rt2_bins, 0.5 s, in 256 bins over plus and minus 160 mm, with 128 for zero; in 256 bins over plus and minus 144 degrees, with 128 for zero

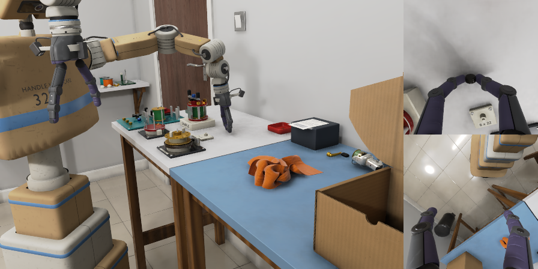R 335 -234 1083, 0 0 -100, 0 100 0, 126, tips 0 -74 146, 0 74 147. L 484 467 844, 12 8 -99, 50 -87 -1, 16, tips 0 16 146, 0 -16 146. Base. Camera 822 -867 1236, -31 91 -29, 95 30 -5

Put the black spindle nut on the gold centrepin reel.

0 128 128 128 128 128 128 0 128 128 128 128 128 128 127 127 128 139 109 126 253 128 128 128 128 128 128 128 128 128
